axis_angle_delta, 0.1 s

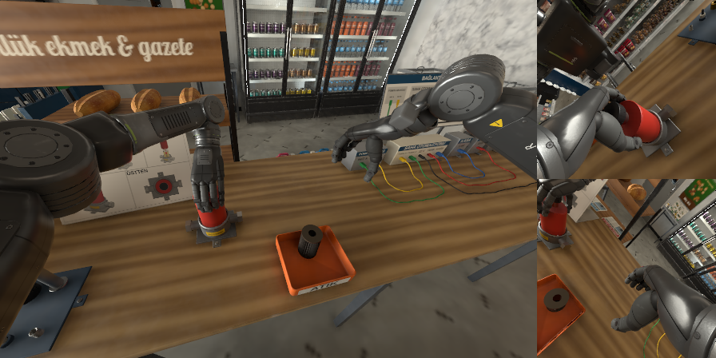R 509 -256 244, 0 0 -100, 90 45 0, 75, tips 15 2 125, 21 92 125, 4 92 126, -13 92 122, -28 94 108. L 542 110 140, 0 -1 -100, 100 -3 0, 69, tips 17 -5 125, 22 -89 125, 4 -89 125, -13 -83 122, -28 -86 110. Base. Camera 179 -11 498, 76 -9 -64, -11 -99 2

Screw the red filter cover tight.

right position: 0.0 0.0 0.0; gripper: 7.6; thumb: 0.0 -0.1 0.0; index: 0.0 0.0 0.0; middle: 0.0 0.0 0.0; ring: 0.0 0.0 0.0; little: 0.0 0.0 0.0
left position: 0.0 0.1 0.1; rotation: 0.27 0.00 0.96 2.1; gripper: 7.0; thumb: 0.0 0.1 0.0; index: 0.0 -0.1 0.0; middle: 0.0 -0.1 0.0; ring: 0.0 -0.2 0.0; little: 0.0 -0.2 0.0
base: 0.0 0.0 0.0
